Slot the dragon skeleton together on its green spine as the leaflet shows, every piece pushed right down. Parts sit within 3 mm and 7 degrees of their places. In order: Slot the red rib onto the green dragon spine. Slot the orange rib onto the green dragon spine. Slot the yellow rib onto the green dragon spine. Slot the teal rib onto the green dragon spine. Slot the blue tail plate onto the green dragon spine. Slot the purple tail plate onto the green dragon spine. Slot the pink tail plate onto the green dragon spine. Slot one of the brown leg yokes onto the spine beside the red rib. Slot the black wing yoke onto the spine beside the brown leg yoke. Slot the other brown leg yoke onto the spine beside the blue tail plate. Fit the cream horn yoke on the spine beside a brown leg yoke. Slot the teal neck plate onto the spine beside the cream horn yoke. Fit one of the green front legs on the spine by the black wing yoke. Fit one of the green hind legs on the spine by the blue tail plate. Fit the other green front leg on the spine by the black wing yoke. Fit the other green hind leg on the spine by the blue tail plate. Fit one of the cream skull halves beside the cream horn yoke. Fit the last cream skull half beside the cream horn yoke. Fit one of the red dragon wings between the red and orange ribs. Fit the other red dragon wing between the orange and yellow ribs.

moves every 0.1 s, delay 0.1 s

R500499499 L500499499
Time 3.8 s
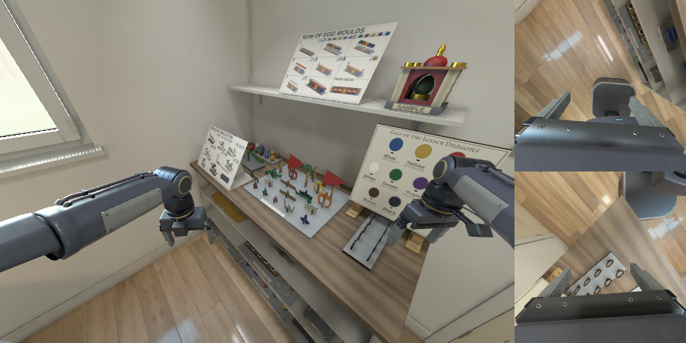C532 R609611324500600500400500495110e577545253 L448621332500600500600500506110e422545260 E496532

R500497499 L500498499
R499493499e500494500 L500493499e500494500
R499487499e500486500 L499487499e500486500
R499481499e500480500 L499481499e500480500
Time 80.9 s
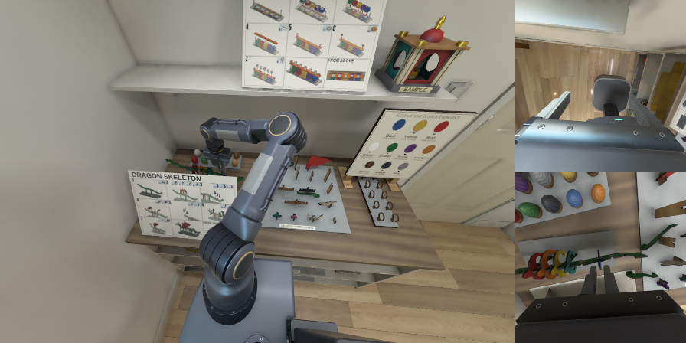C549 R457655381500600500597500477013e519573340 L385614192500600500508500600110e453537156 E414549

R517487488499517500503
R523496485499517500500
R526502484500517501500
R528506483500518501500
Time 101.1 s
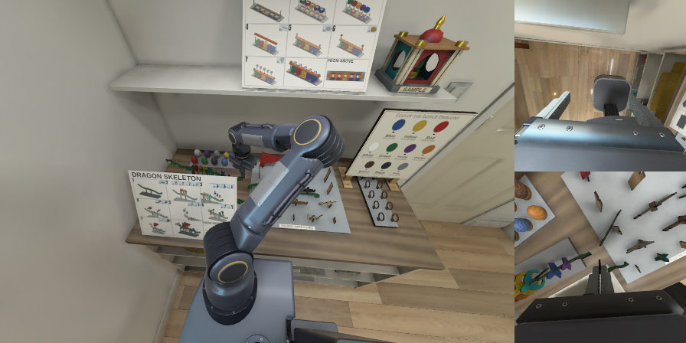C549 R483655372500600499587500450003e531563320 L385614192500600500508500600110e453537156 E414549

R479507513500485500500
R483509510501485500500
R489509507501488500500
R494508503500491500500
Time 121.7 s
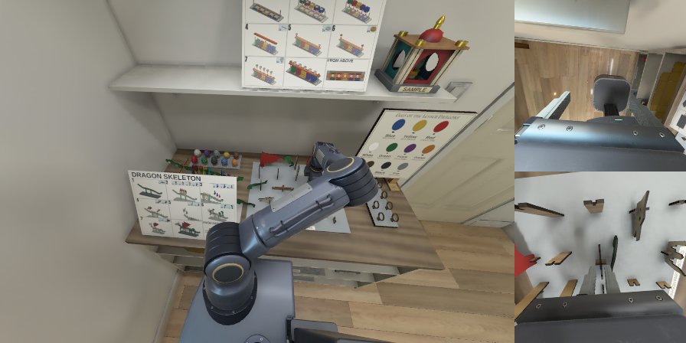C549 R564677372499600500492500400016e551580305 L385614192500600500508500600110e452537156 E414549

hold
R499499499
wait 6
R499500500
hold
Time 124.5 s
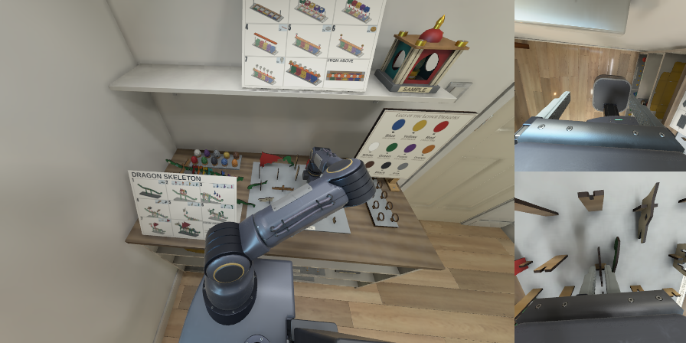C549 R564683372500600500492500400016e552583307 L385614192500600500508500600110e452537156 E414549

hold
hold
hold
hold
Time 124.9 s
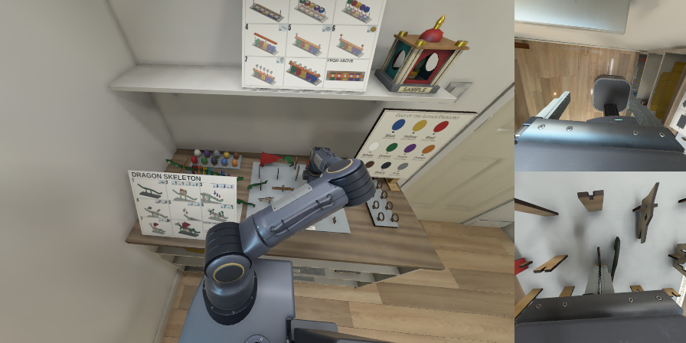C549 R564683372500600500492500400003e552583307 L385614192500600500508500600110e452537156 E414549

hold
R500487499
R498475499
R491467501500496500500
R481466502500492500500
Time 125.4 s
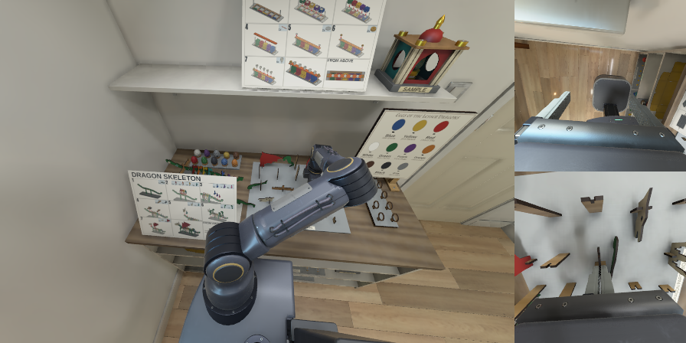C549 R564680372500600500492500400003e551579305 L385614192500600500508500600110e452537156 E414549

R468468504500488500500
R458473505500487500500
R453477506500486500500
R453480506500486501500e484482506
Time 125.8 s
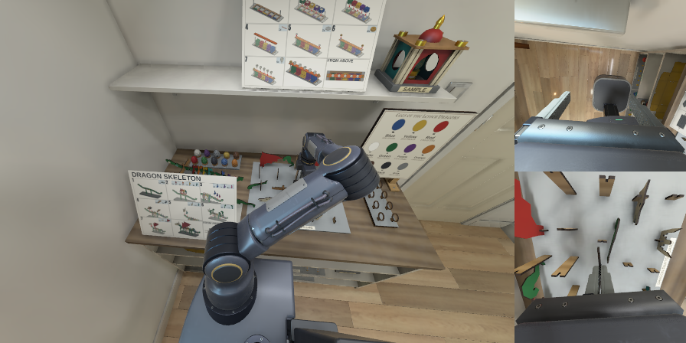C549 R551665374501600500508500400003e545570305 L385614192500600500508500600110e452537156 E414549

R451483506500486501500
R450485506500487501500
R450487506499488501500
R450488506499487501500
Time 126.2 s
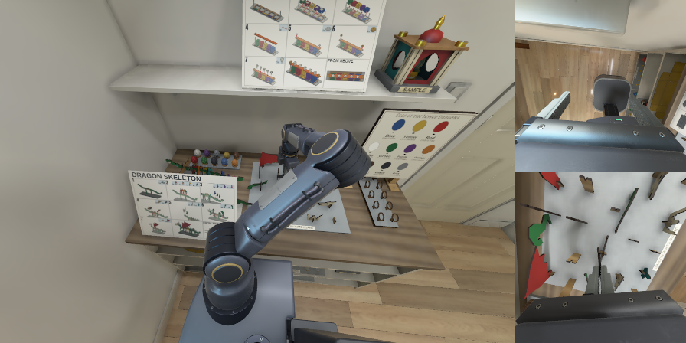C549 R532658376500600500526500403003e538563308 L385614192500600500508500600110e452537156 E414549

R450488507500487501500
R450489507500488500500
R448490506500487500500
R449490506500487501500
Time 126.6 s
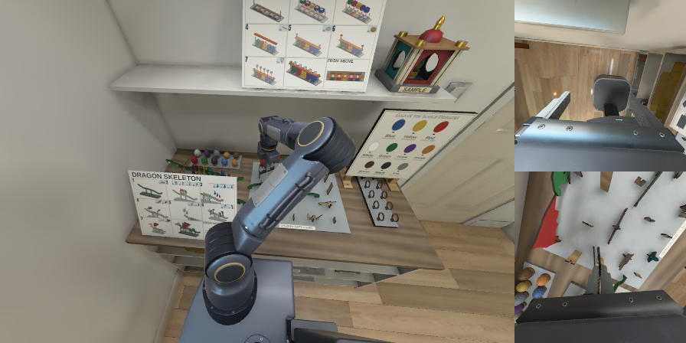C549 R511653380499600499544500410003e532560314 L385614192500600500508500600110e452537156 E414549

R450491506500488501500
R450491506501488501500
R449491506501487501500
R450492506500488501500
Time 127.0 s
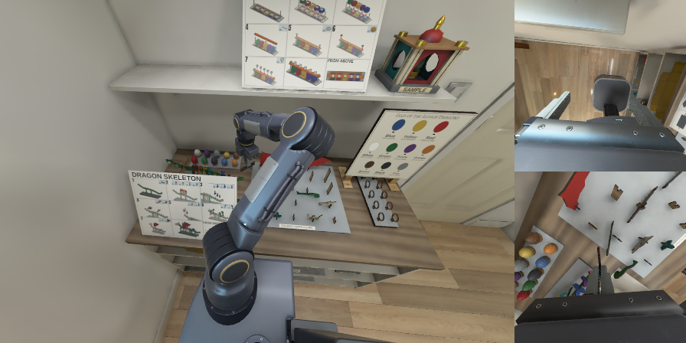C549 R485649383499600499562500422003e525559322 L385614192500600500508500600110e452537156 E414549

R450493506500488501500
R450494506500488500500
R449494506501487500500
R450495506501487501500
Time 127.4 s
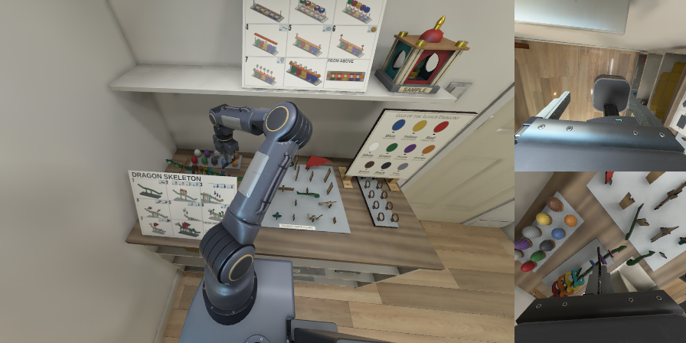C549 R463646386499600499576500435003e515563333 L385614192500600500508500600110e452537156 E414549

R449496505500486501500
R449498505500486500500
R448500504501485500500
R450502503501485500500
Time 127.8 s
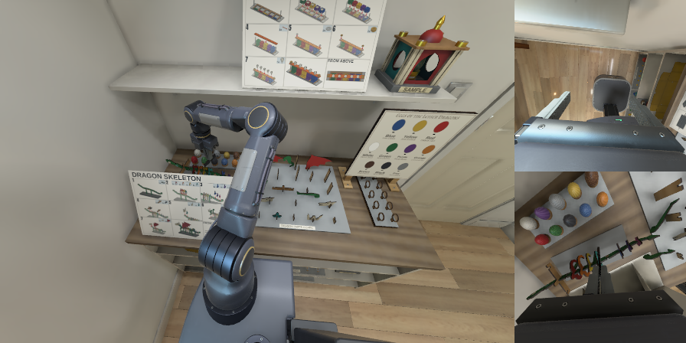C549 R441644389499600499588500452003e504569345 L385614192500600500508500600110e453537156 E414549

R454506502501486500500
R459510501501486500500
R468513500501488500500
R478514499501490500500
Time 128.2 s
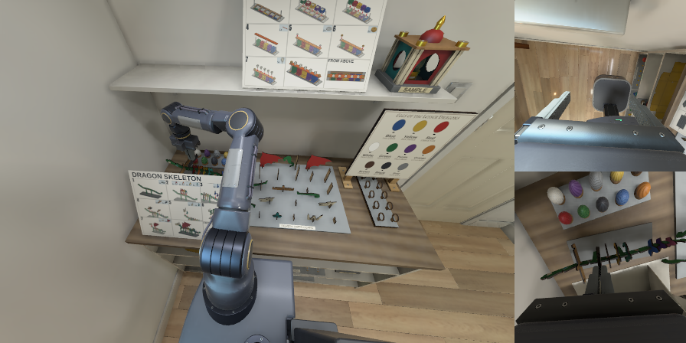C549 R420647391500600499596500472003e489579354 L385614192500600500508500600110e453537156 E414549

R490512499501495500500
R498508499
R501504499
hold
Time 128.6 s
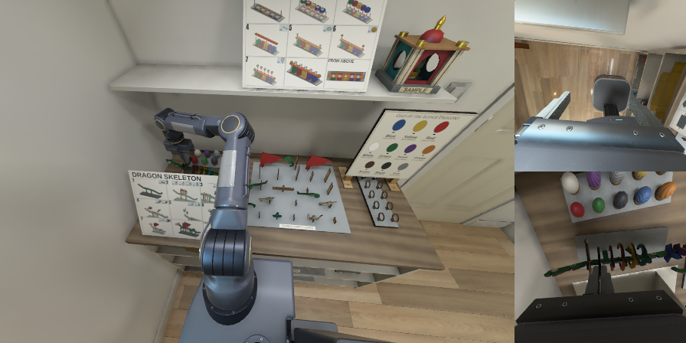C549 R414653391500600500598500481003e484583356 L386614192500600500508500600110e453537156 E414549

hold
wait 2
R502498499
R503498498
hold
